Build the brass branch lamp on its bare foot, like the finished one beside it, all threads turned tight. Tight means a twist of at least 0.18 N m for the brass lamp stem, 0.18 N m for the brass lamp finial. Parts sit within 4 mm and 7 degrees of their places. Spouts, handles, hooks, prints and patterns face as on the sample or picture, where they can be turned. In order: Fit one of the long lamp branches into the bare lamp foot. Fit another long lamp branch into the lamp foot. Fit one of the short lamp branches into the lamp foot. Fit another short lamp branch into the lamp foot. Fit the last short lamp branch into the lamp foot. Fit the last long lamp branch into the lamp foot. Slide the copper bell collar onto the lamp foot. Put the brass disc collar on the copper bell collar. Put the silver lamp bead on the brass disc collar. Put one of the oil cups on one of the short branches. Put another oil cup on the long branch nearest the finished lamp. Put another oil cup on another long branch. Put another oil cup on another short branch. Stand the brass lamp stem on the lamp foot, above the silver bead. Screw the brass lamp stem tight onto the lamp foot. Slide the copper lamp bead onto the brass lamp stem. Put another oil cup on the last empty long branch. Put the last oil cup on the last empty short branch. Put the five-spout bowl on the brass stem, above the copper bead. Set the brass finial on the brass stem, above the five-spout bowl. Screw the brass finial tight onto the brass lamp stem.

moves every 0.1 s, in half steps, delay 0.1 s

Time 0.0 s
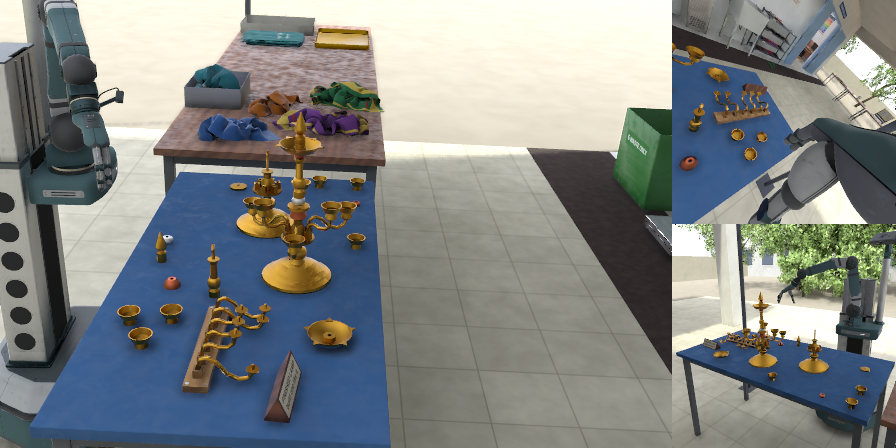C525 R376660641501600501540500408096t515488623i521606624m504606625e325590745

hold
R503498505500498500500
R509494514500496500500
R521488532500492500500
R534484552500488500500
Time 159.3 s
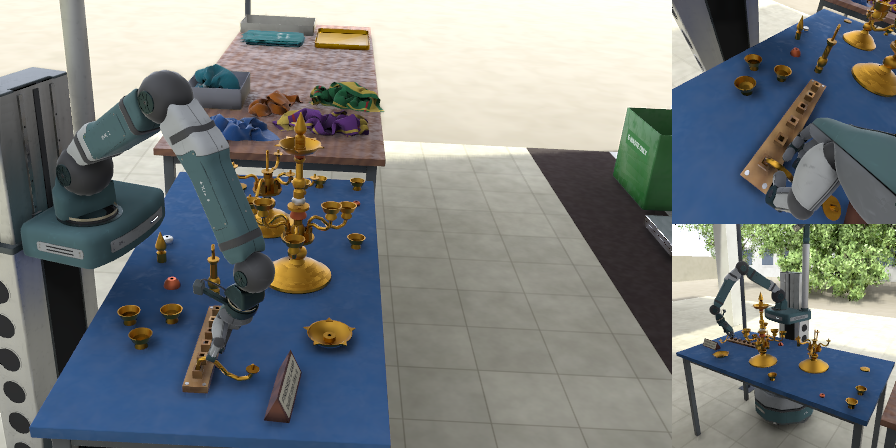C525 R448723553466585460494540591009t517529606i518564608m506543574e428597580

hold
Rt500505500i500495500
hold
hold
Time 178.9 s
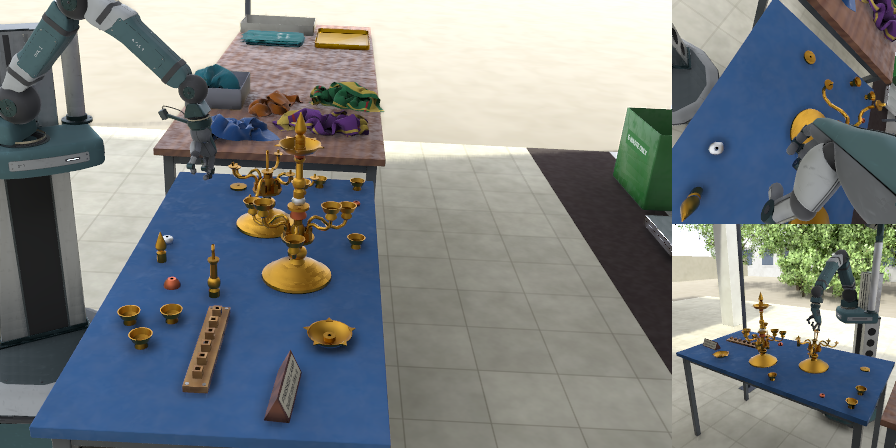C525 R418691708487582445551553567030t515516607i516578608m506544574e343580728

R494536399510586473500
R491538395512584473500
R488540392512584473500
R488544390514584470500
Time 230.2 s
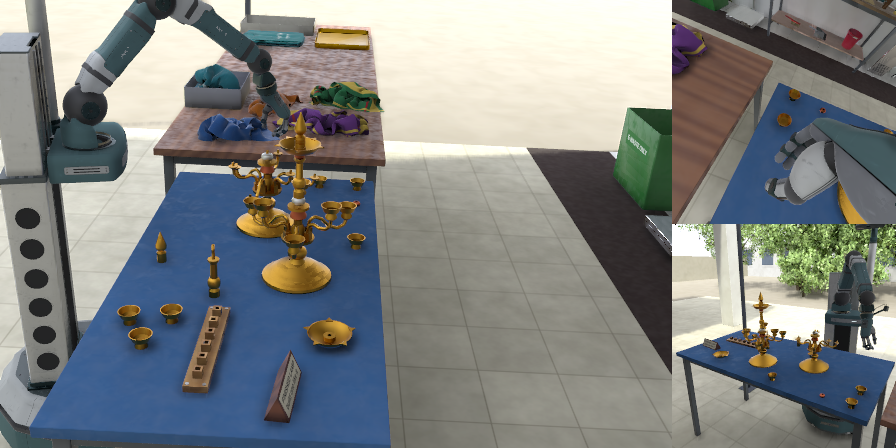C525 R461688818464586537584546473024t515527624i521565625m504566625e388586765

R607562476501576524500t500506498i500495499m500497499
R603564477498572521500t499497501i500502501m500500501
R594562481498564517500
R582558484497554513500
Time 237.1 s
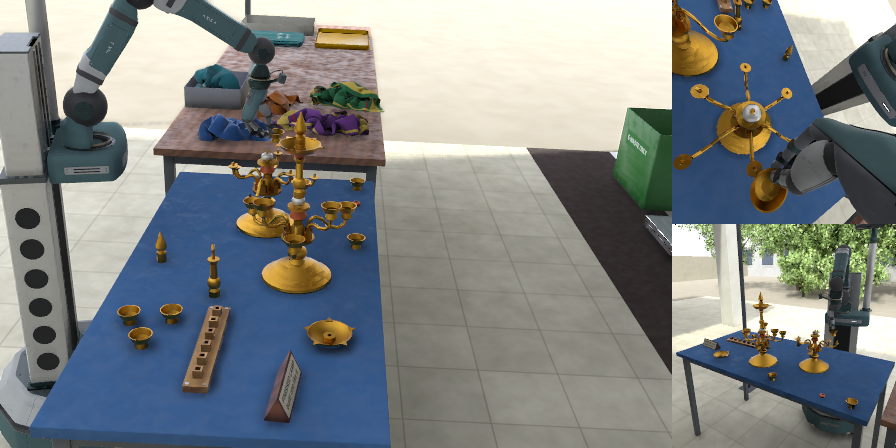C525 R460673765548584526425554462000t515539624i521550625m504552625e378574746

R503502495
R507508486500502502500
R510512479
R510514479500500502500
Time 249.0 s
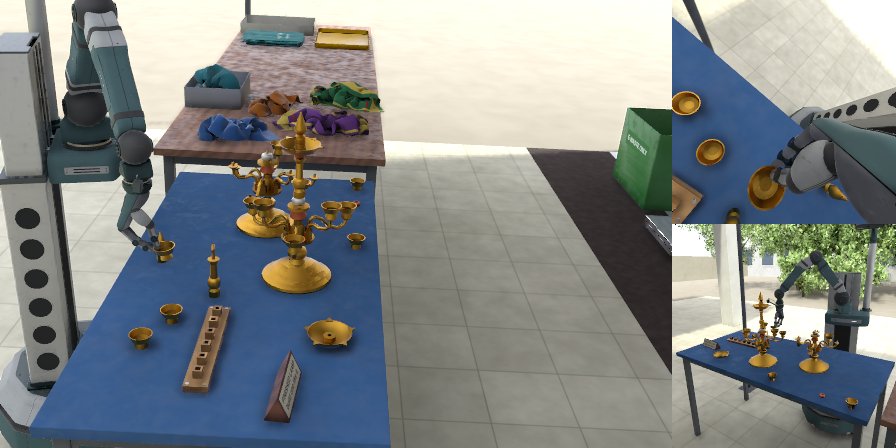C525 R406700637559580496420559508000t515541624i521552625m503550625e365580693

R555456602503496503500
R555458602503494503500
R555462602503494503500
R558464604503494503500
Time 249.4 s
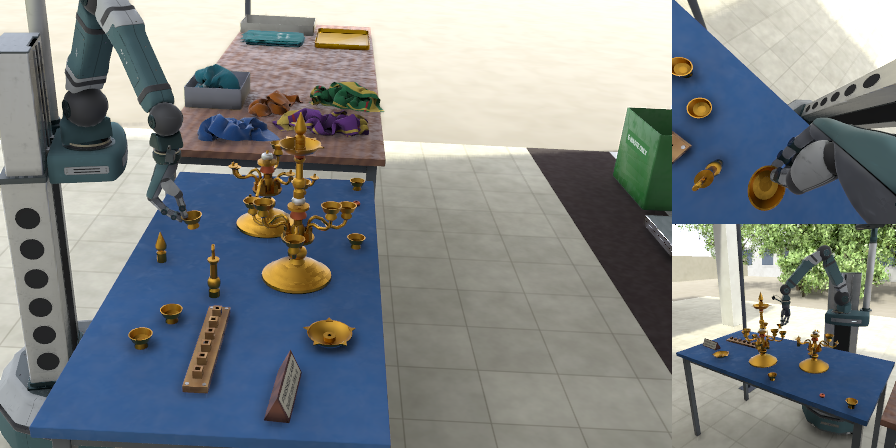C525 R418690660558582499419558506000t515541624i521552625m503550625e365573709

R558466604501496504500
R556470604501496504500
R558474604501494504500
R558478604
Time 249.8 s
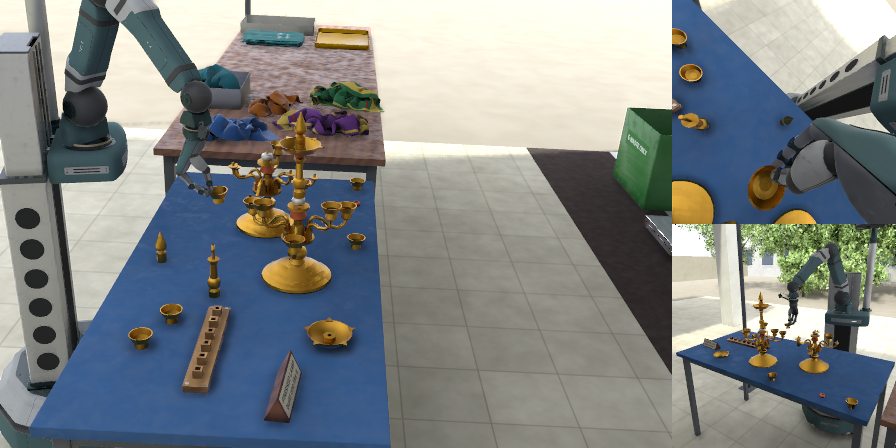C525 R431683683556583501417555504000t515541624i521552625m503550625e365570720

R558482604498496502500
R555488600498496502500
R547500584498496502500
R536512562
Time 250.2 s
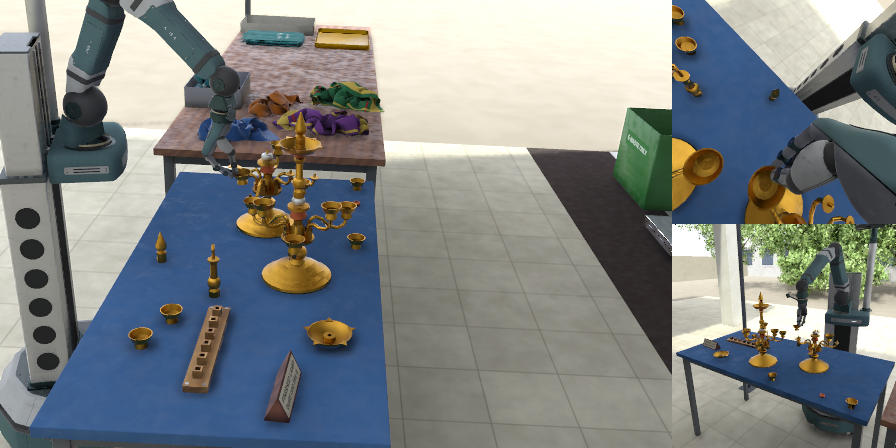C525 R443680706554584502416554502000t515541624i521552625m503550625e368570728

R521520530500498500500
R506522507
R500514498
hold
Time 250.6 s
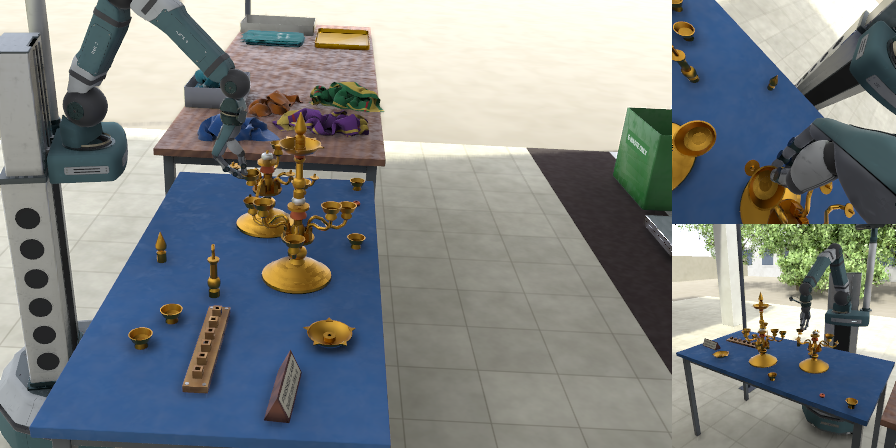C525 R446684712553585502415553500000t515541624i521552625m503550625e373572730

hold
hold
R500504492500500502500
R500508484
R501512477500500502500
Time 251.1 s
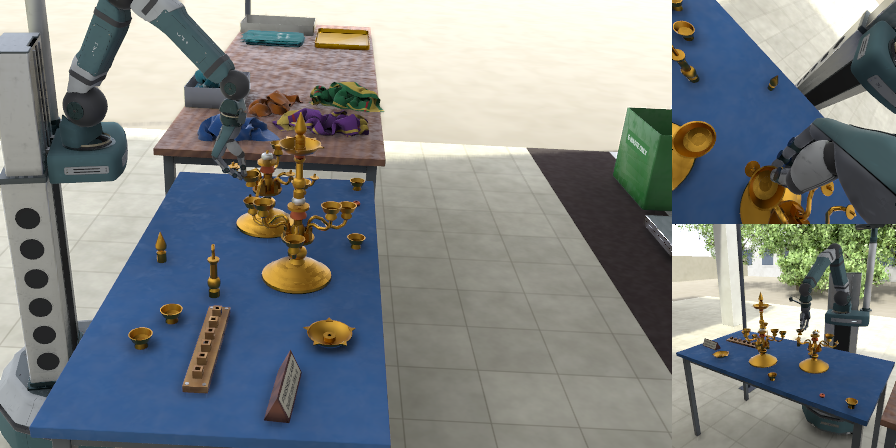C525 R446685711553585502415553500000t515541624i521552625m503550625e374572729

R499514476t500512495m501496498
R498514484
R501512494500500500500
R502512498
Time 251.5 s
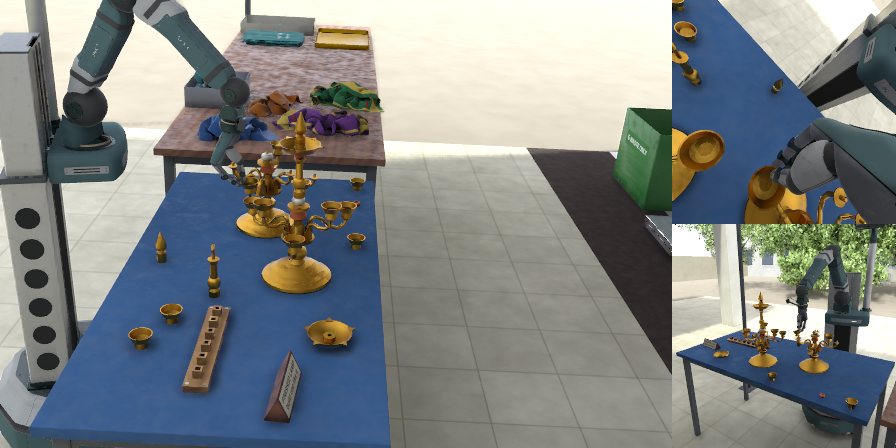C525 R446688707552585503415552501000t515540624i521552625m504550625e376573727

R500510498
R500506500
R503504503
R501502506
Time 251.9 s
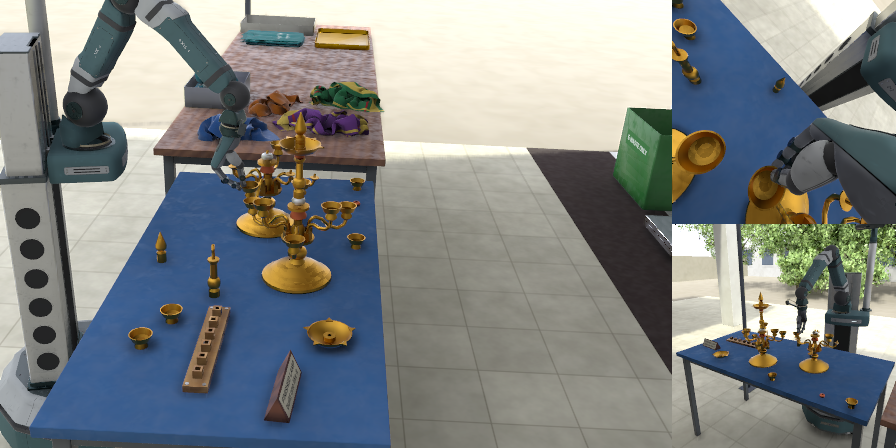C525 R446690706552585503415552501000t515540623i521552625m504550625e378574726

R499502504
R496502501
R497504497
hold
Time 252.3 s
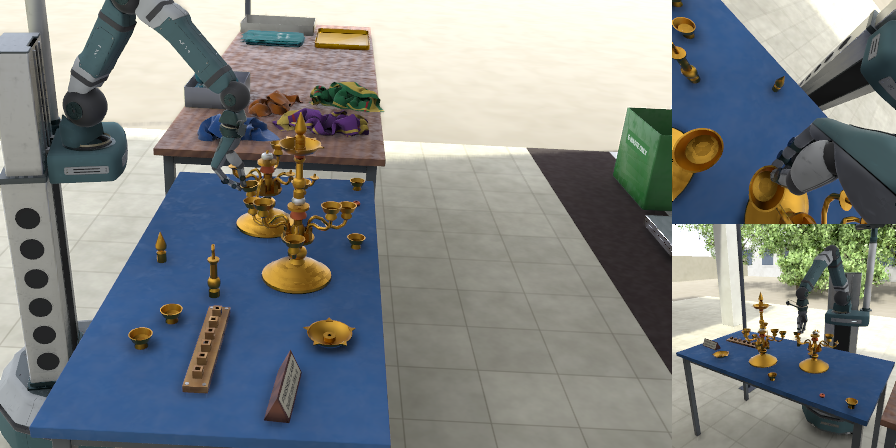C525 R446691707552585503415552501000t515540623i521552625m504550625e378574727

R502504500
R502506502
R504508501
hold
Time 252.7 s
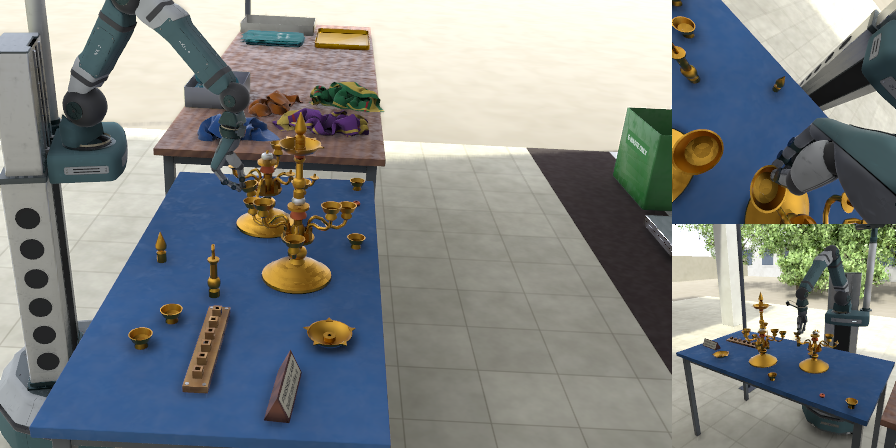C525 R446691707552585503415552501000t515541623i521552625m504550625e378574726

hold
R502504500
hold
hold
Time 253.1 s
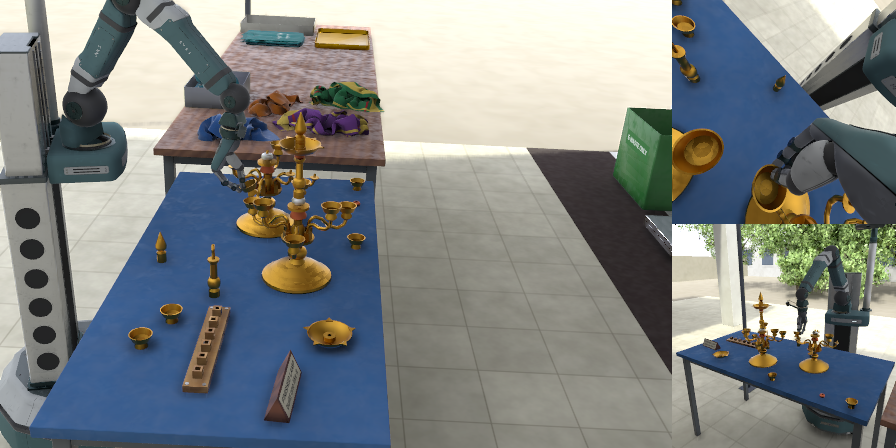C525 R446692707552585503415552501000t515541623i521552625m504551625e379574726

hold
hold
hold
R502494502t501511496i499491496
R502484502
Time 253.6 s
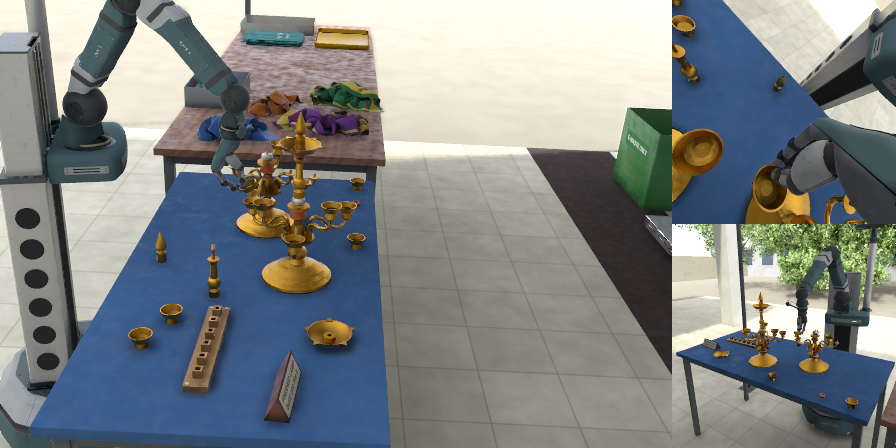C525 R446692707552585503415552501000t515541623i521552625m504551625e379574726

R502480500
R500482500
R500488500
hold
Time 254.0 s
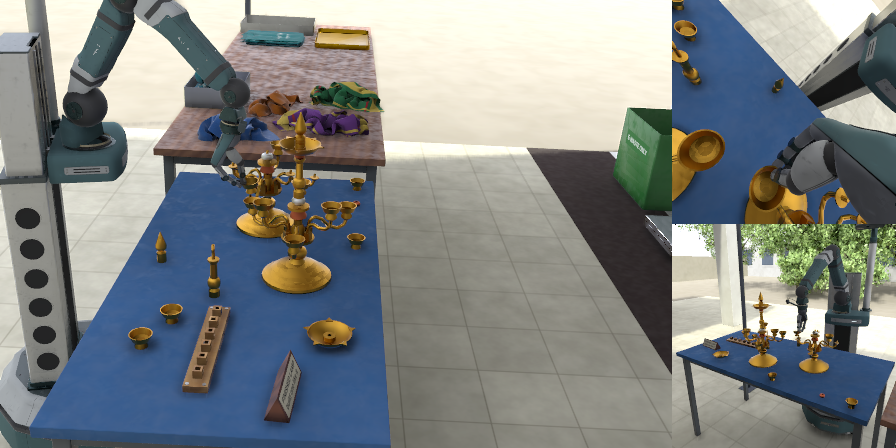C525 R446688707552585503415552501000t515541623i521552625m504551625e377573727

hold
hold
R500504498501500506500
R500508498503500512500
R502512498503500514500
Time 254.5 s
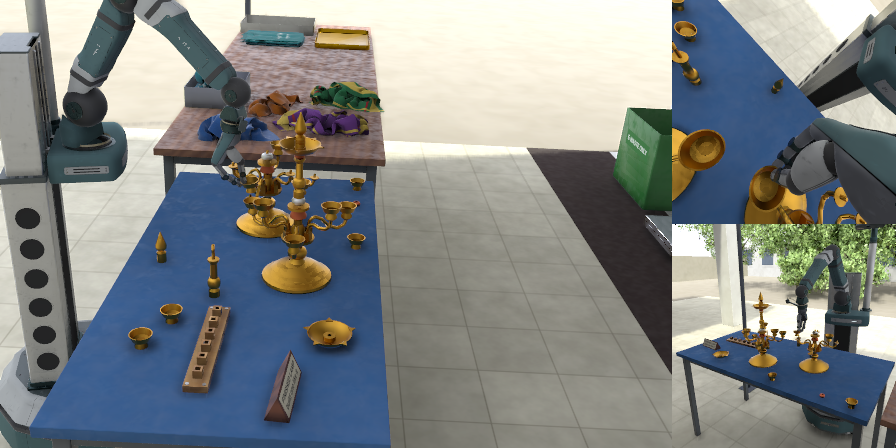C525 R446688707551586503414551501000t515541623i521552625m504551625e377574727

R502510500503500512500
R502508500502500508500
hold
R502500502
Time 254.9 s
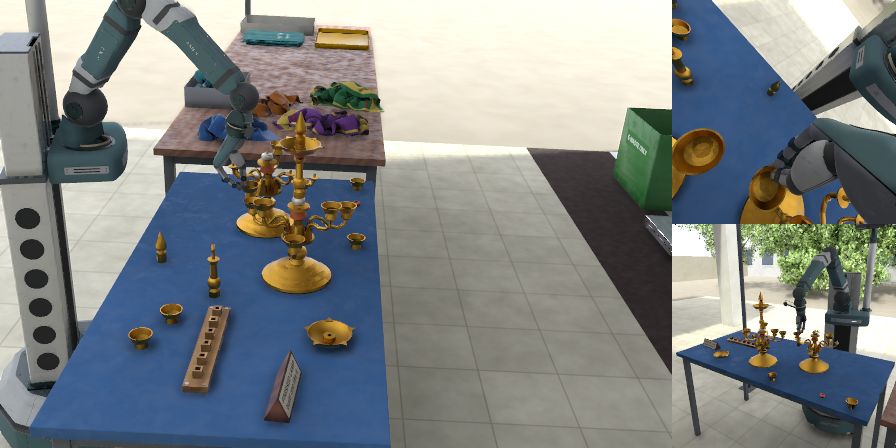C525 R447690707543590505410543502000t515541623i521552625m504551625e382576725

R501498504
R497500505
R496500501
R496500499
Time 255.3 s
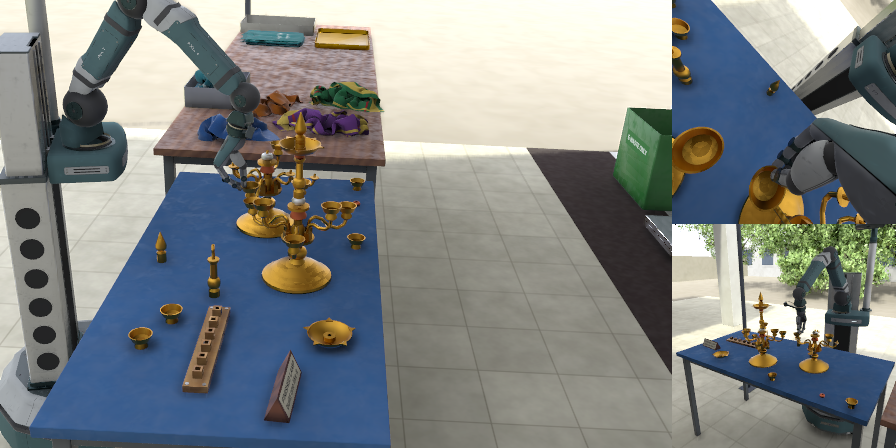C525 R447690707543590505410543502000t515541623i521552625m504551625e382576726

R495500497
R495498497
R497498497
R501500496
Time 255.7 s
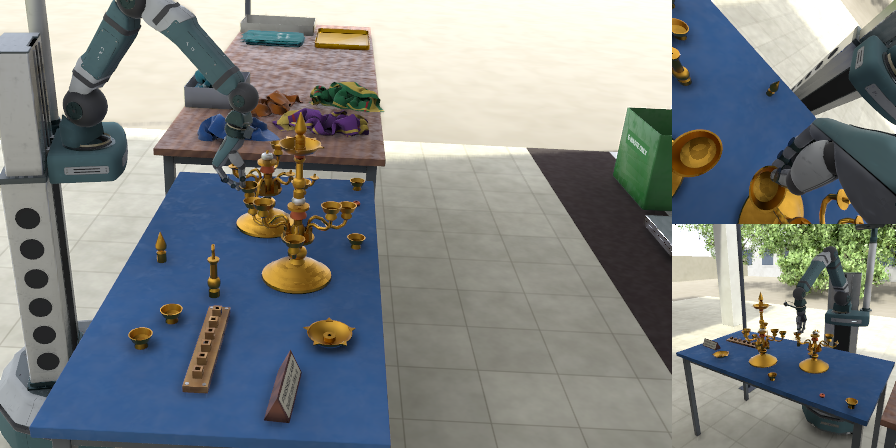C525 R446690707543590505410543502000t515541623i521552625m504551625e381576725

R503500495
R503500497
R504500499
R504500501
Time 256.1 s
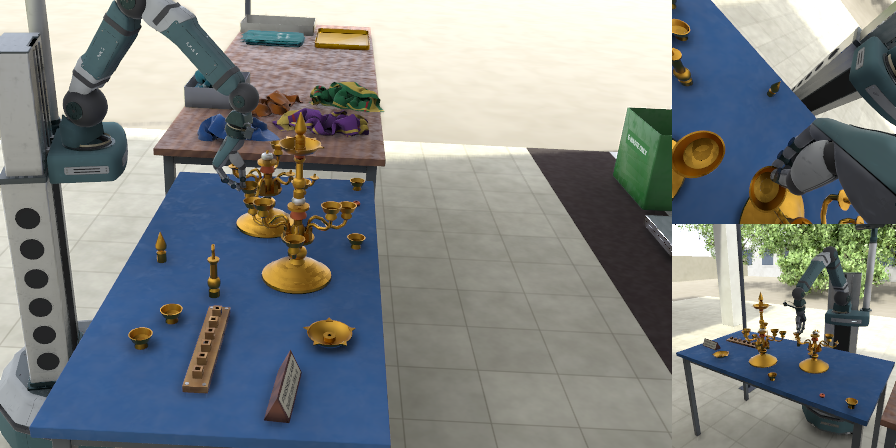C525 R446690706543590505410543502000t515541623i521552625m504550625e382576725

R503500503
hold
R498500502
R498502500
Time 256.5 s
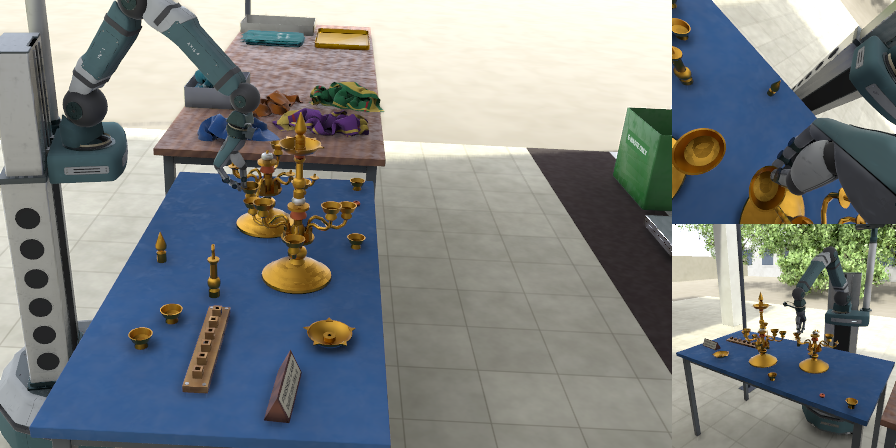C525 R447691707543590505410543502000t515541623i521552625m504550625e382577725

R498504500
R498508500
R500508500
hold
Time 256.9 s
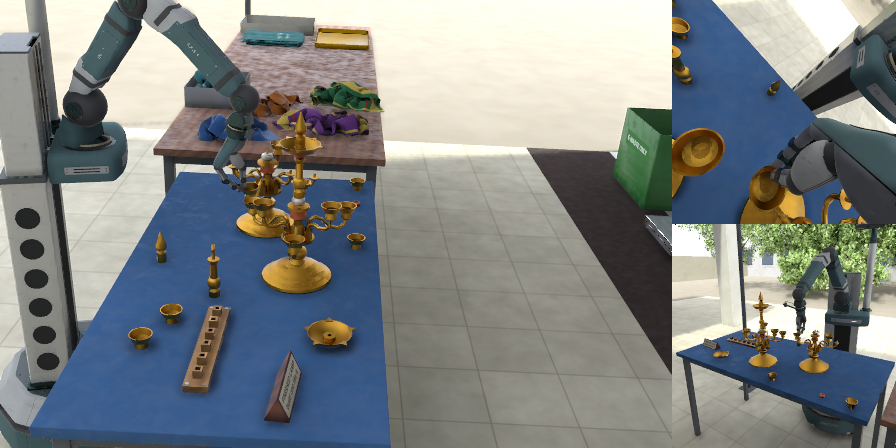C525 R446692707543590505410543502000t515541623i521552625m504550625e383577725

R500502500
hold
hold
Rt501509497i500494497
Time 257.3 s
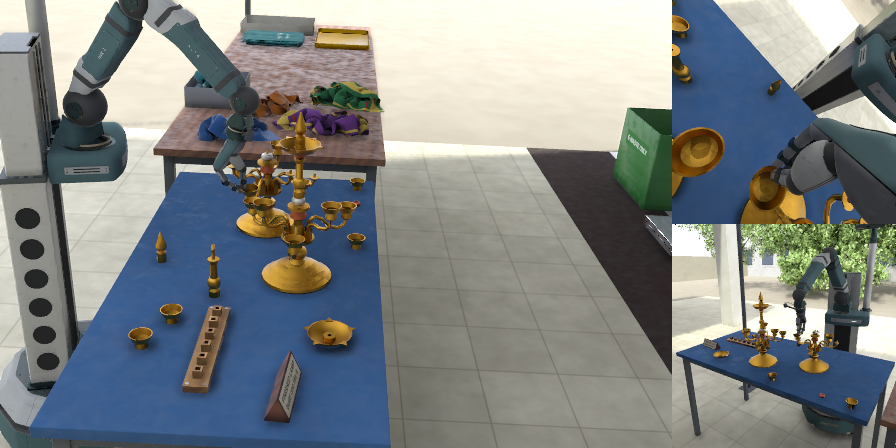C525 R446692707543590505410543502000t515541623i521552625m504550625e383577725

Rt500503499i500498499m500499499
Rt500499500i500501500m500501500
Rt500497500i500503500m500503500
Rt500495500i500505500m500505500
Rt500489500i500511500m500510500
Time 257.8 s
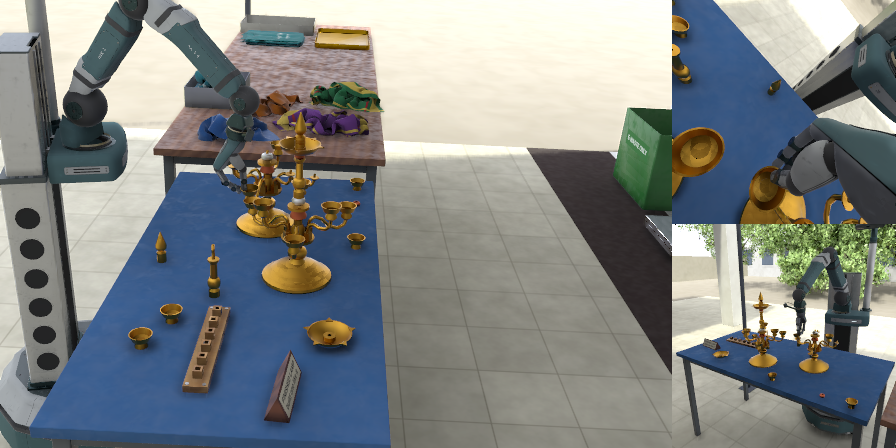C525 R446692707543590505410543502000t514539624i521553625m504552625e383577725

Ri500509501m500511500
Rt501495501
hold
Ri500501500
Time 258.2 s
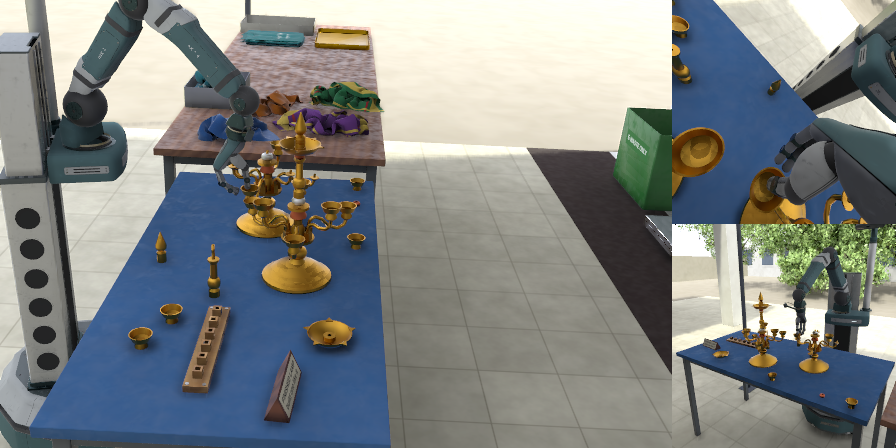C525 R446692707543590505410543502019t514529624i521563625m504563625e383577725

hold
hold
R496490499
R492480500
R489464496
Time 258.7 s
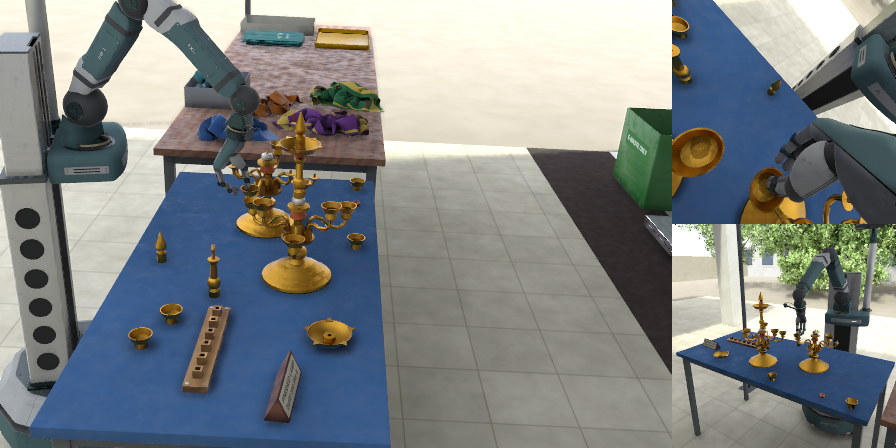C525 R446692707543590505410543502020t515530625i521564625m504564625e382577725

R489456488502498500500
R481464453503494497500
R471482414505490495500t500499500i500501500m500501500
R464494391507488492500
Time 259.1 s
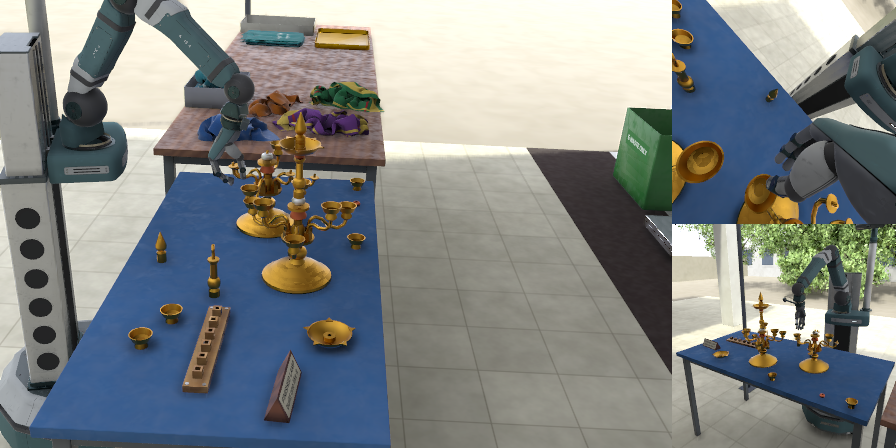C525 R443684702544589507410544501020t515530625i521564625m504564625e376574725

R460500386507486492500
R460504384504484491500
R462510385504482491500
R462514385502482491500
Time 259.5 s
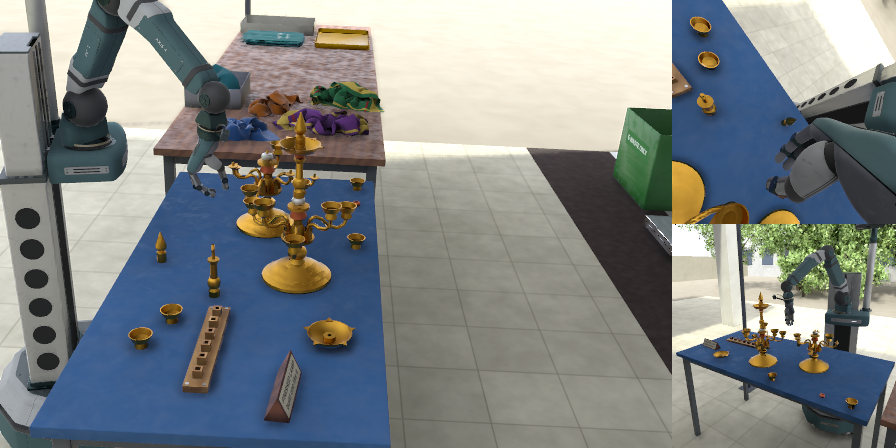C525 R434683677548586516413550493022t515529625i521565625m504565625e372574715

R464518385500484492500
R464520385500482490500
R464522385498482490500
R464526385498482492500
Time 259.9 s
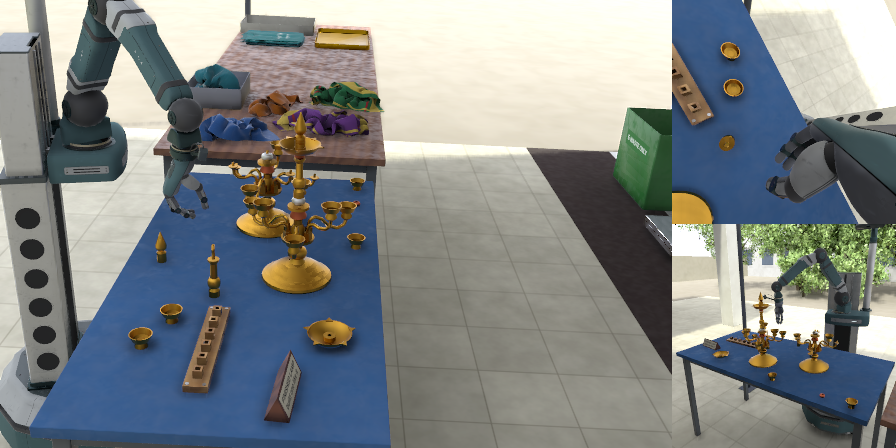C525 R426686652551583525419555482022t515529625i521565625m504565625e371578702

R464530385496482493500
R464532385496482493500
R463534387494482493500
R463536387495484495500
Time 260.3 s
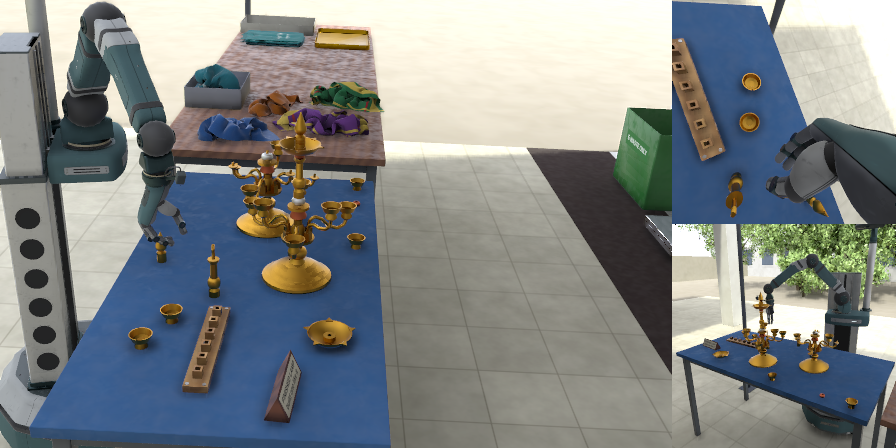C525 R417692627551580531425559471022t515529625i521565625m504565625e370587687

R465540387495484495500
R465544389495484495500
R466546391495484497500
R466548393493486497500
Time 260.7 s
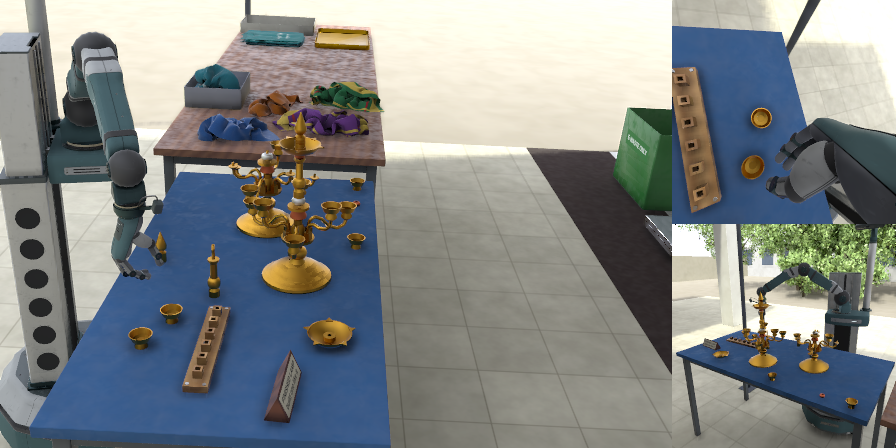C525 R409700602549579536432561460022t515529625i521565625m504565625e368602672

R470552400493488497500
R477552425496492499500
R485552452496494499500
R495544477
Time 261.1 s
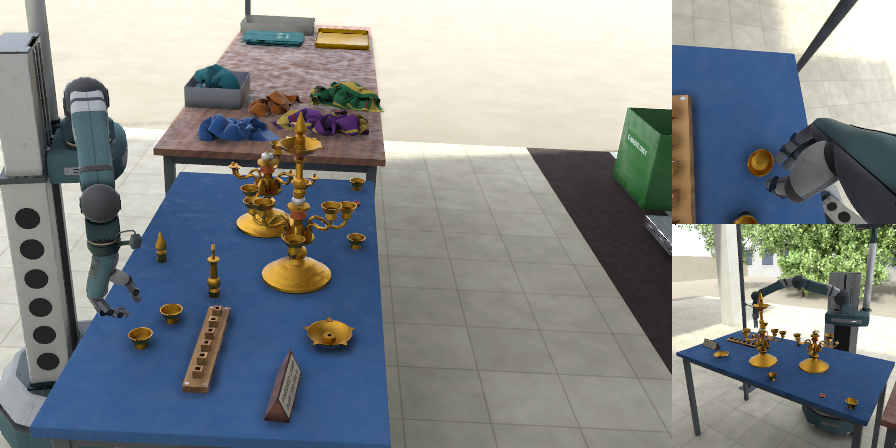C525 R402711582547580538437561452022t515529625i521565625m504565625e366625659

R501530494
R502516500
hold
hold
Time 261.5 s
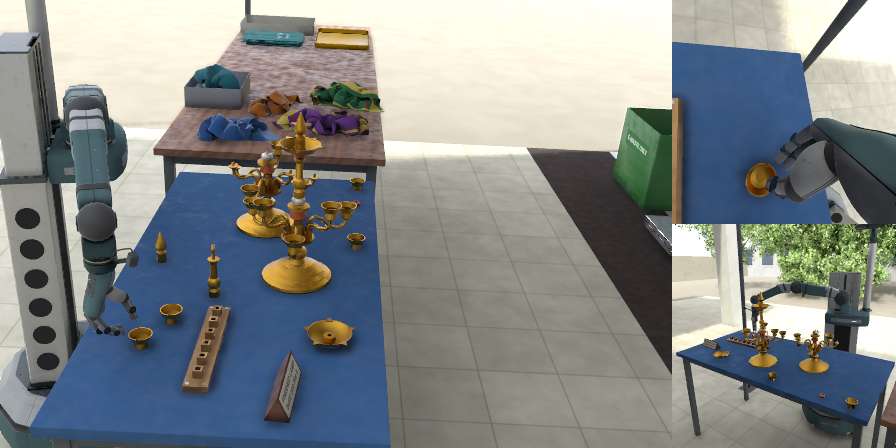C525 R401718579547580538438560450022t515529625i521565625m504565625e366633657

hold
R500510500
R500524500
R502536500
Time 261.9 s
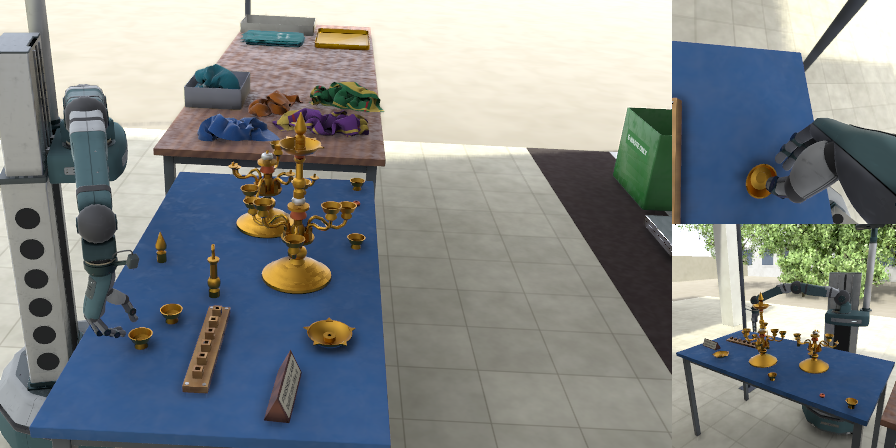C525 R401720579547580538438560450022t515529625i521565625m504565625e366634657

R504540501
R505532503
R505520505
R505510503
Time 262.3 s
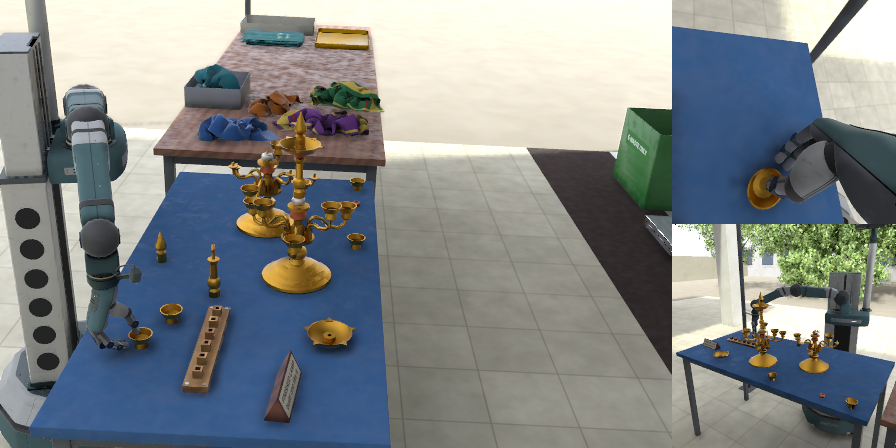C525 R402727579547580538438560450022t515529625i521565625m504565625e366638656

hold
R500500500
Rt500506500i500496500m500495500
hold
Rt500506500i500496500m500495500
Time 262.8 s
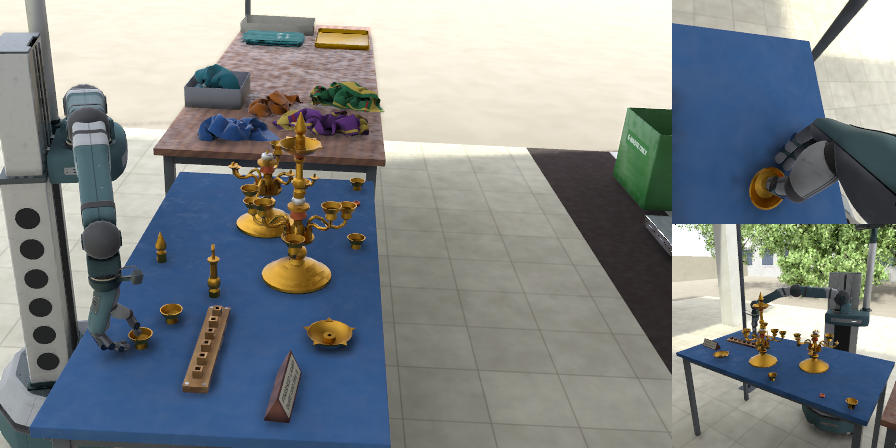C525 R402728579547580537438560450020t515530625i521565625m504564625e367639656

Rt500505500i500495500m500495500
Rt500505500m500495500
Rt500505500i500495500m500495500
Rt500505500i500495500m500495500
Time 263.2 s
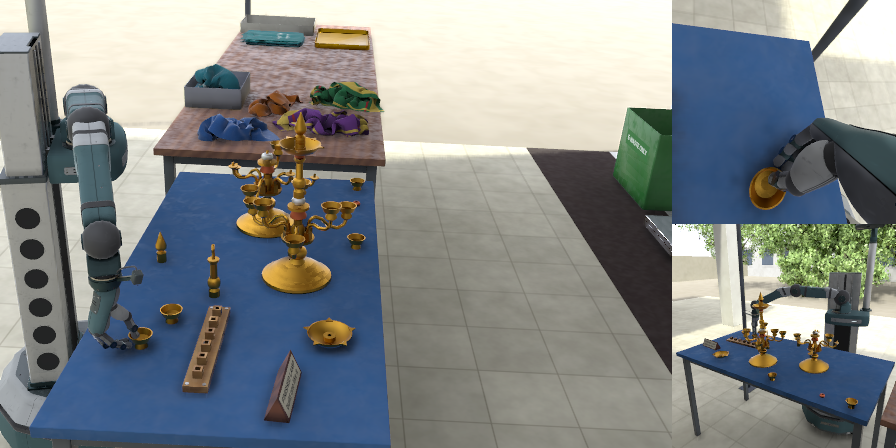C525 R402728579547580537438560450007t515537625i521559625m504558625e367639656

Rt500505500i500495500m500495500
Rt500503500i500495500m500496500
R500496500t500505498i500498499m500499499
R500490500t501511495i500495497m500499498
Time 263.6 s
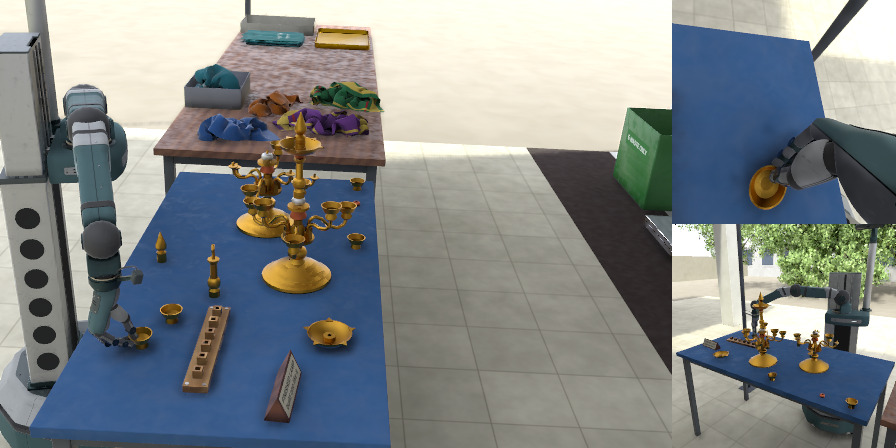C525 R402728579547580537438560450000t515540625i521554626m504553626e367639656

R500486500t501516493i499492496m501497497
R500480500m501496498
R500472500t501514495
R498466500t501513495i499490496
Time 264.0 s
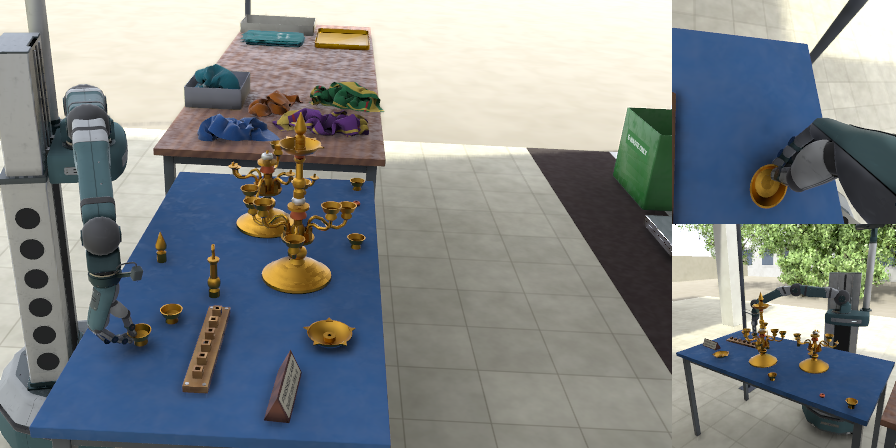C525 R402725579547580537438560450000t515542624i521554625m504553625e367637657

R498468500m500495498
R500474500
R500486502
hold
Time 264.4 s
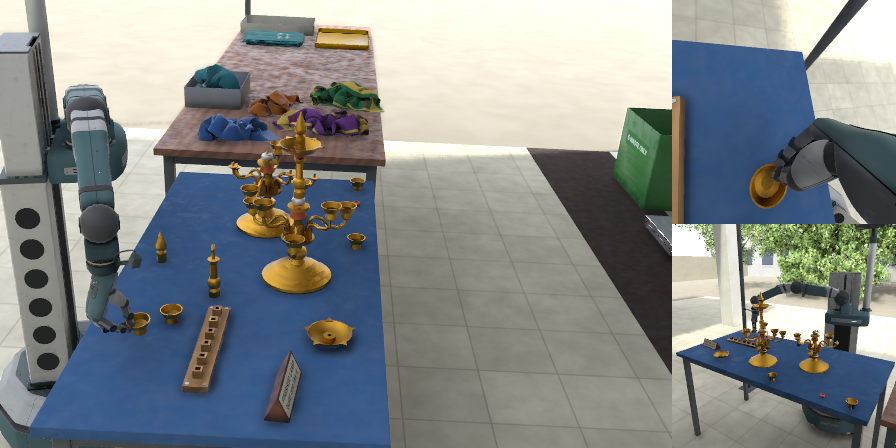C525 R402718579547580537438560450000t515542624i520554625m504553625e366632657

R500498500
hold
hold
R504494509500498500500
R509486521500496500500
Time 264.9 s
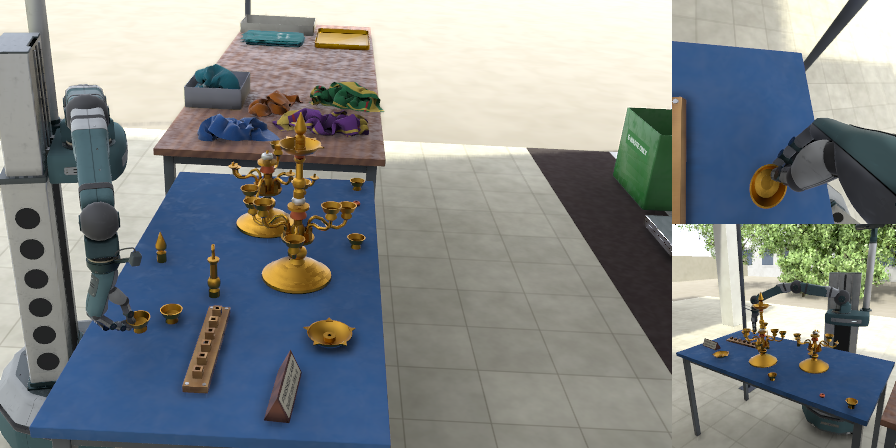C525 R402718579547580537438560450000t515542624i520554625m504553625e366632657

R515472538500494500500
R523460556500490500500
R531448575500484500500
R536440590500482500500
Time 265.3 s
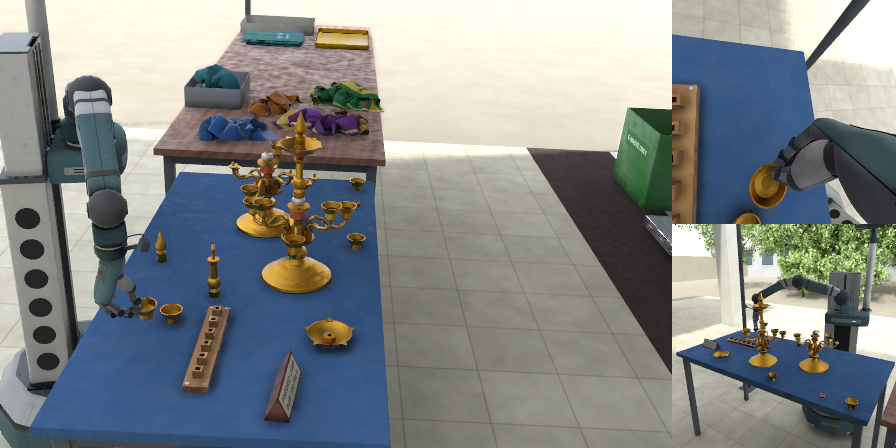C525 R405712587545580539440560447000t515542624i520554625m504553625e368619662

R540436598500480500500
R541438602500478500500
R543440601502476502500
R543442603502474502500
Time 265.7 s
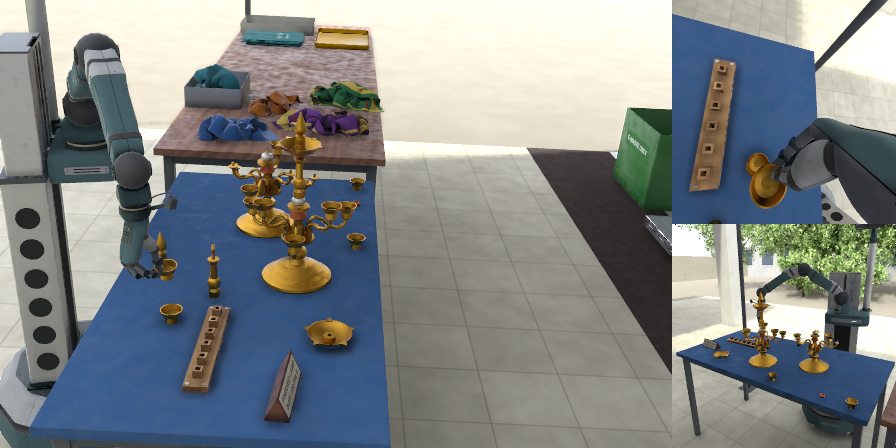C525 R414699608539580545449560438000t515542624i520554625m504553625e370598676

R546446605500472500500
R548448604500472500500
R550450606500472500500
R550452606500470500500
